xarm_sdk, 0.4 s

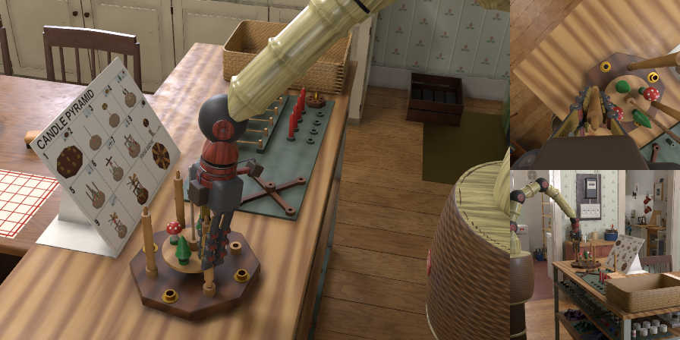R 627 235 130, 9 10 -99, 78 -63 0, 16. Base. Camera 365 1044 907, 18 -80 -57, -97 -23 2
arm.set_servo_cartesian([626.5, 234.5, 129.7, 179.8, -7.7, 50.8])
arm.set_gripper_position(101)
base.move(0.0, 0.0, 0.0)

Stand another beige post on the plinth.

arm.set_servo_cartesian([626.8, 233.9, 121.8, 179.8, -7.7, 50.9])
arm.set_gripper_position(0)
base.move(-0.1, 0.0, 0.0)
